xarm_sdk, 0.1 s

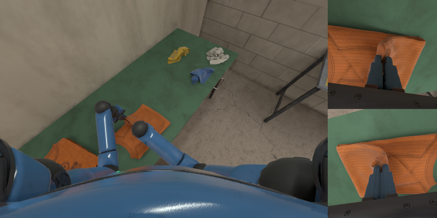R 358 94 981, 22 -5 -97, -76 61 -20, 4. L 482 263 967, 24 -18 -95, 75 -59 30, 8. Base. Head 0 60. Camera 97 1 1749, 50 0 -87, 0 -100 0
right.set_servo_cartesian([357.6, 93.6, 980.9, -168.3, 5.4, -127.6])
right.set_gripper_position(36)
left.set_servo_cartesian([481.6, 263.4, 967.2, 162.7, -0.2, 51.9])
left.set_gripper_position(71)
base.move(0.0, 0.0, 0.0)
head.move(-0.1, 60.2)

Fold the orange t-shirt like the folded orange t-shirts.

right.set_servo_cartesian([367.8, 84.7, 980.6, -168.3, 5.4, -127.7])
right.set_gripper_position(0)
left.set_servo_cartesian([491.8, 255.4, 967.9, 162.6, -0.2, 51.9])
left.set_gripper_position(53)
base.move(-8.6, 6.8, 0.0)
